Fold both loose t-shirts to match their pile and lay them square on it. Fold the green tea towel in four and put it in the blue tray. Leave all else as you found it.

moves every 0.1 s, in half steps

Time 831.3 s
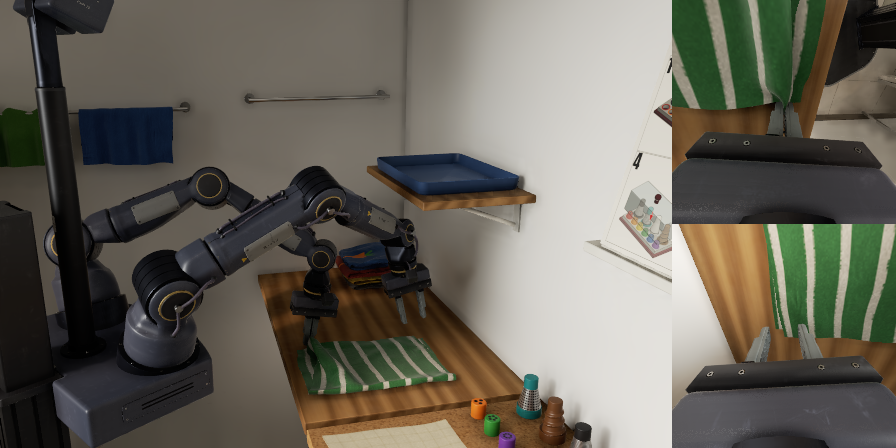C516 R542661609520598505405521478040e484567553 L476676606483598496404482478002e418577616

hold
R498498496502500502500 L494492501500500504500
R501498490e510510485 L492484503499500508500
R504498484504500504500e512512481 L491480505497500514500
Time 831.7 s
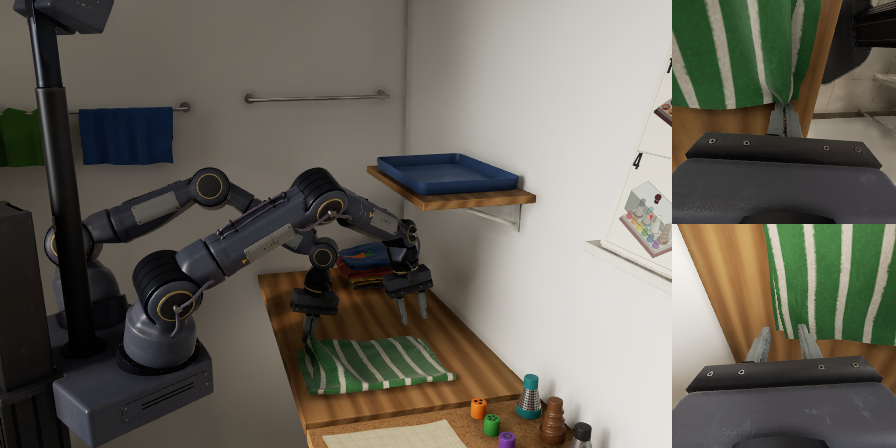C516 R543661607519598506404520479040e485568552 L475674607479598495405478478002e419578616

R504498480505498507500 L489480507496500520500
R506496480505498507500 L487486507496500522500
R506498479505498507500 L486494503496500522500
R504500478507498507500 L486502501496500520500
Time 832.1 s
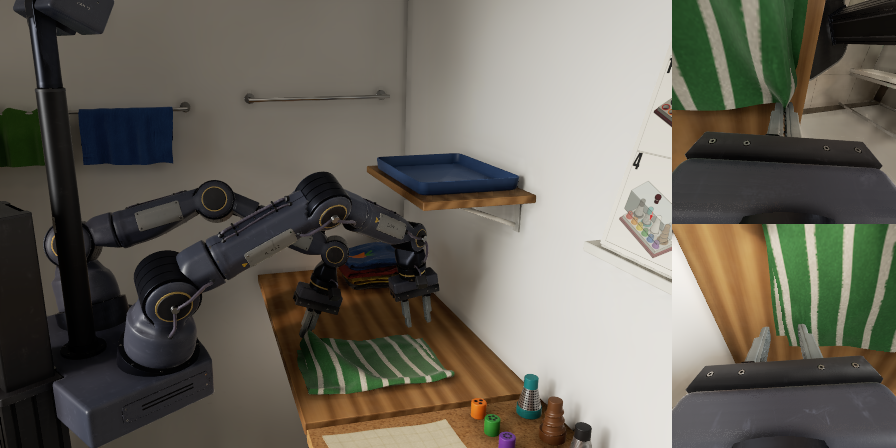C516 R544661603513599510404515478040e487569547 L473671608464593492409463479002e421585615

R504502478508500505500 L486508499496500518500
R504502480508500505500 L488512497497500512500
R502500484508498505500 L492514495497500508500
R499500486 L497514494
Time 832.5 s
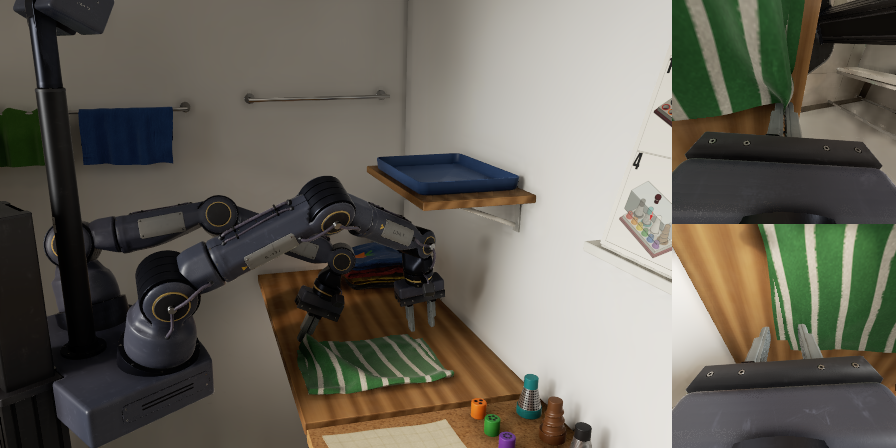C516 R546662599510598515403513478040e488570541 L472674607456589490413455480002e423594613

R499500492502500502500 L497512494500500502500
R496500496502500502500 L496506498
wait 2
R498496500
hold
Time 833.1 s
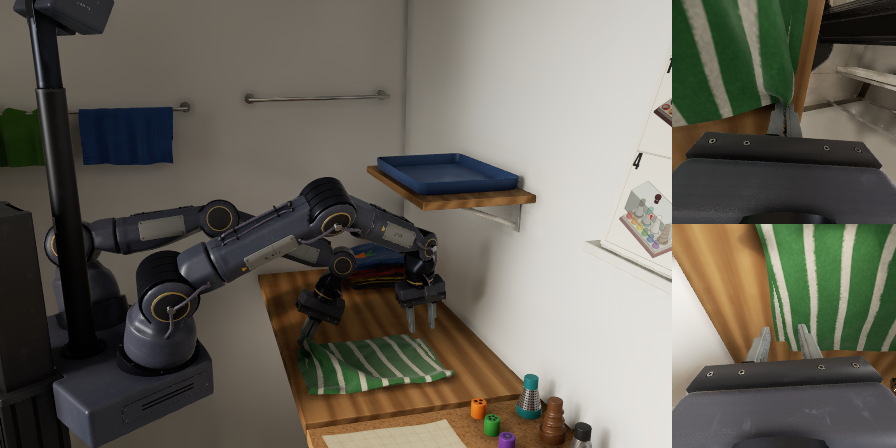C516 R546662598509598516403512478040e489570540 L472676607456589490413455480002e424596612

R495498508498500500500 L496498500500500498500
R490500515496500502503 L498498500500500496500
R487502525496500502500 L498498500501500494500
R487502529494500501505 L496498500501500494500
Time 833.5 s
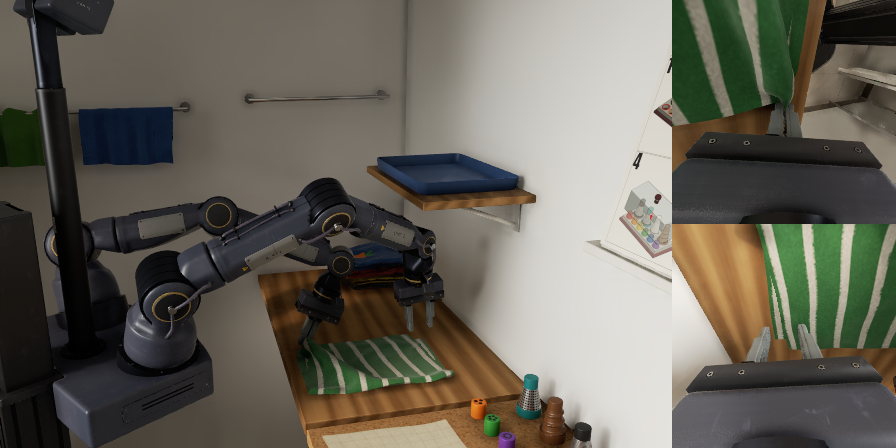C516 R545663601508599514403511478043e489571543 L472676606458590490412457480002e423594613

R485506533494500503500 L496496500503500492500
R484508535494502503503 L498498500503500492500
R484508535494502503500 L498498500501500492500
R484508535492500503500 L498498500501500490500
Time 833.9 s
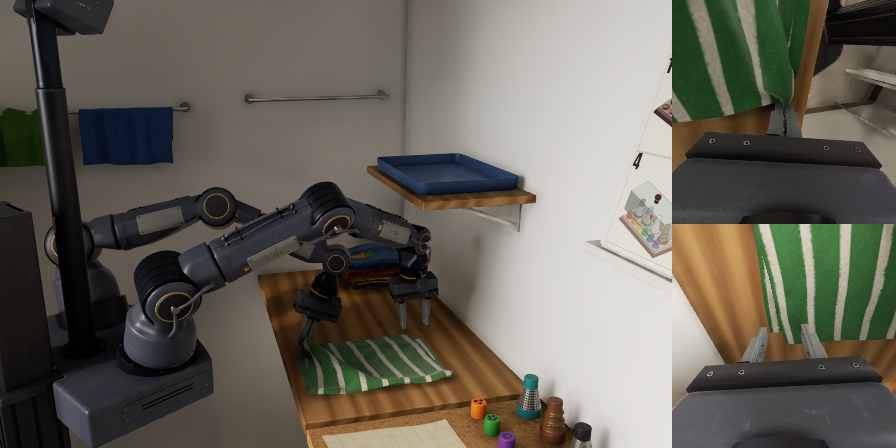C516 R542665608505599509403507478048e488575551 L472676606463593492410462479002e422589614

R484512535492500503500 L500498502503500488500
R484512537494500503500 L500498500503500488500
R484514537493500505500 L500498500503500488500
R484518535493500505503 L498498500503500488500
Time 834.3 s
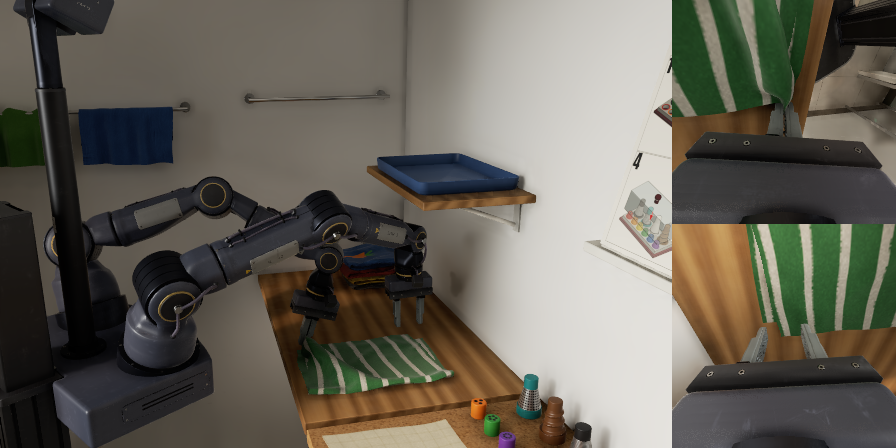C516 R539668616502600503402502478048e487582560 L473676607471596494407471479002e420582616

R485522531495500506500 L500498500501500486500
R488522521496500504500 L500496502501500486500
R493526511496500502500 L500498502503500486500
R496530504 L500498500503500486500
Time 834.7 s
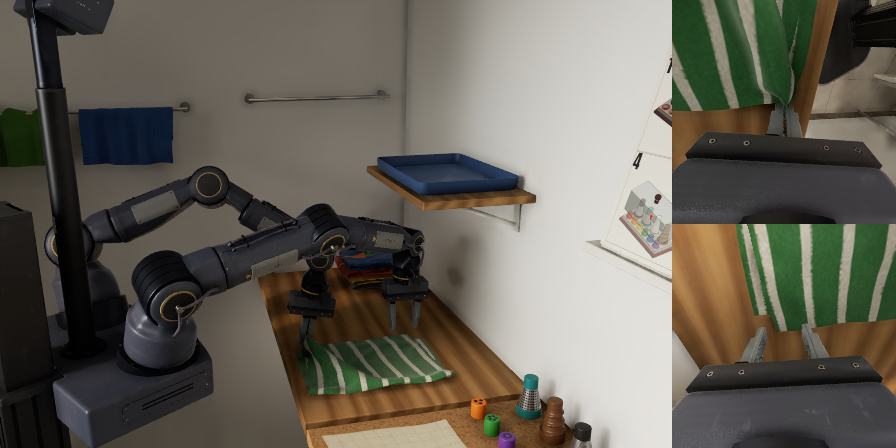C516 R537673621499600500402499478051e485591567 L473676607481598496404480478002e418576617

R496526500 L498498498503500490500
R498518498 L498498500501500492500
R498510498
hold
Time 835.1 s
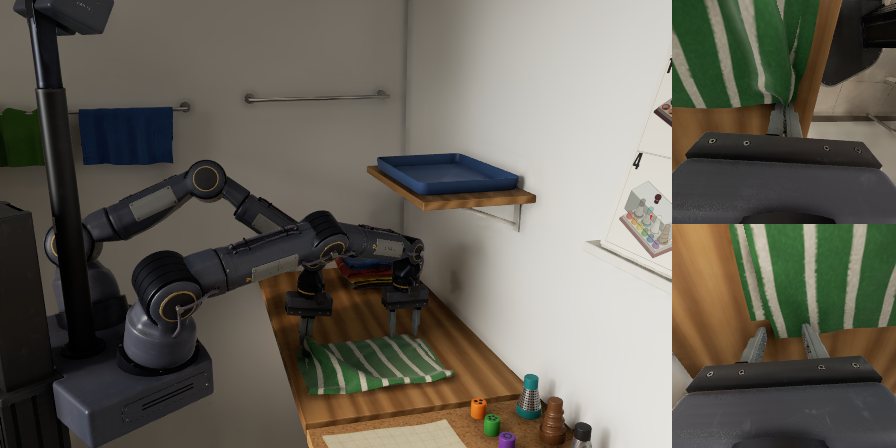C516 R537678621499600499402498478051e486594568 L473676607487599497403486478002e416573617

hold
hold
R496498500
R496500500
R496504500
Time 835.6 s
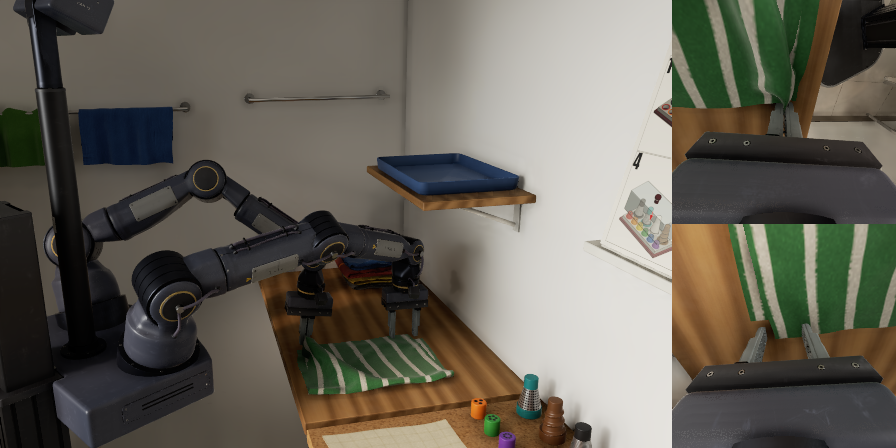C516 R537678621499600500402499478051e486594568 L473676607487599497403486478002e416573617

R498504500
R498504500
R496504500
R496506500500500500494
